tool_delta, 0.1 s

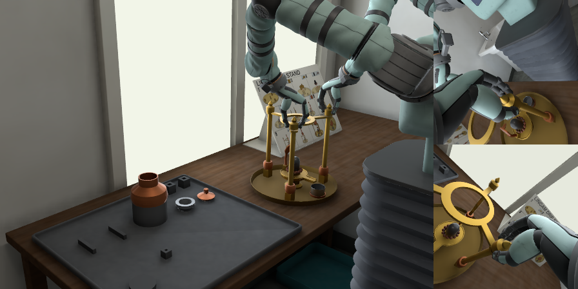R 347 448 1461, 0 100 0, -63 0 77, 21, tips 13 22 104, 20 55 105, 6 56 106. L 219 449 1329, 0 100 0, -100 0 -8, 22, tips 12 -22 104, 20 -56 106, 5 -56 106. Base. Camera 698, 0 36 93, 100 0 0

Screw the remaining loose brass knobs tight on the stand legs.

R501500500500500470503t500499500i500503500m500503500 L501500500500500470503t500503500i500499500m500499500 B500500500
